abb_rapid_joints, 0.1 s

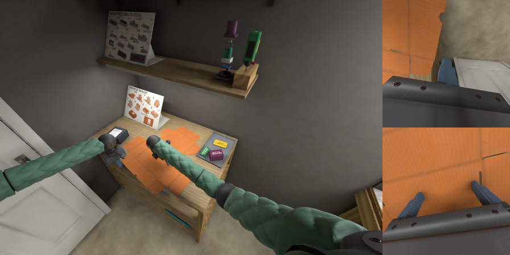R joints 32 1 -46 76 14 -98 92, 778 90 16, 11 -13 -99, -75 -66 0, 110. L joints 54 54 -78 98 66 -76 -92, 727 348 85, 0 0 -100, -68 73 0, 0. Torso joints 945. Base. Camera 144 -8 852, 74 -12 -66, -16 -99 0
T_ROB_R: MoveAbsJ [32.4,1.2,-46.4,75.7,13.8,-98.1,92.2], vmax, fine, tool0;
T_ROB_R: g_MoveTo 109.6;
T_ROB_L: MoveAbsJ [53.7,54.0,-77.7,98.1,66.2,-75.7,-92.4], vmax, fine, tool0;
T_ROB_L: g_MoveTo 0.0;
Set_torso [945.0];
Set_base [0.0,0.0,0.0];

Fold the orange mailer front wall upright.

T_ROB_R: MoveAbsJ [32.2,1.2,-46.6,74.8,13.6,-97.2,92.2], vmax, fine, tool0;
T_ROB_R: g_MoveTo 110.0;
T_ROB_L: MoveAbsJ [51.5,51.6,-78.7,96.1,63.7,-73.2,-93.0], vmax, fine, tool0;
T_ROB_L: g_MoveTo 0.1;
Set_torso [944.2];
